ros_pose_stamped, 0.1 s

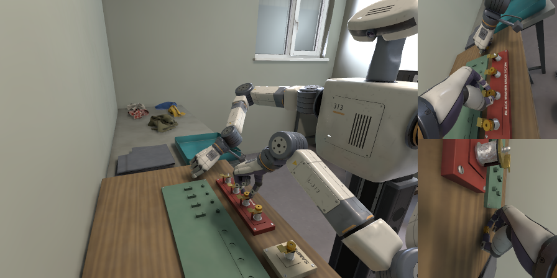R 522 -331 1, 48 -47 -74, 71 71 0, 6, tips 17 31 107, 18 62 108, 6 44 74, -10 40 66, -21 39 60. L 430 -61 66, 4 -2 -100, -47 88 -3, 6, tips 15 -32 124, 16 -61 125, 7 -45 63, -10 -43 56, -22 -42 51. Base. Camera 740 439 457, -32 -88 -35, -94 34 0
right_pose: {position: {x: 0.5219, y: -0.3305, z: 0.0014}, orientation: {x: 0.357, y: 0.862, z: -0.136, w: 0.333}}
right_gripper: {position: 0.0064}
right_thumb: {thumb_x: 0.0170, thumb_y: 0.0312, thumb_z: 0.1065}
right_index: {index_x: 0.0179, index_y: 0.0617, index_z: 0.1079}
right_middle: {middle_x: 0.0061, middle_y: 0.0436, middle_z: 0.0743}
right_ring: {ring_x: -0.0099, ring_y: 0.0404, ring_z: 0.0661}
right_little: {little_x: -0.0215, little_y: 0.0391, little_z: 0.0599}
left_pose: {position: {x: 0.4296, y: -0.0611, z: 0.0662}, orientation: {x: -0.241, y: 0.970, z: -0.013, w: 0.017}}
left_gripper: {position: 0.0060}
left_thumb: {thumb_x: 0.0147, thumb_y: -0.0321, thumb_z: 0.1243}
left_index: {index_x: 0.0160, index_y: -0.0610, index_z: 0.1254}
left_middle: {middle_x: 0.0067, middle_y: -0.0450, middle_z: 0.0630}
left_ring: {ring_x: -0.0100, ring_y: -0.0428, ring_z: 0.0560}
left_little: {little_x: -0.0218, little_y: -0.0415, little_z: 0.0508}
base: {forward: 0.0000, left: 0.0000, turn_left: 0.000}

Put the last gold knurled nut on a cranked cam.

right_pose: {position: {x: 0.5214, y: -0.3325, z: -0.0011}, orientation: {x: 0.357, y: 0.863, z: -0.138, w: 0.330}}
right_gripper: {position: 0.0045}
right_thumb: {thumb_x: 0.0180, thumb_y: 0.0326, thumb_z: 0.1050}
right_index: {index_x: 0.0189, index_y: 0.0593, index_z: 0.1064}
right_middle: {middle_x: 0.0061, middle_y: 0.0436, middle_z: 0.0723}
right_ring: {ring_x: -0.0099, ring_y: 0.0404, ring_z: 0.0641}
right_little: {little_x: -0.0210, little_y: 0.0391, little_z: 0.0579}
left_pose: {position: {x: 0.4297, y: -0.0616, z: 0.0657}, orientation: {x: -0.240, y: 0.970, z: -0.012, w: 0.017}}
left_gripper: {position: 0.0000}
left_thumb: {thumb_x: 0.0157, thumb_y: -0.0404, thumb_z: 0.1222}
left_index: {index_x: 0.0173, index_y: -0.0514, index_z: 0.1225}
left_middle: {middle_x: 0.0067, middle_y: -0.0451, middle_z: 0.0630}
left_ring: {ring_x: -0.0101, ring_y: -0.0430, ring_z: 0.0559}
left_little: {little_x: -0.0214, little_y: -0.0416, little_z: 0.0507}
base: {forward: 0.0000, left: -0.0001, turn_left: 0.000}
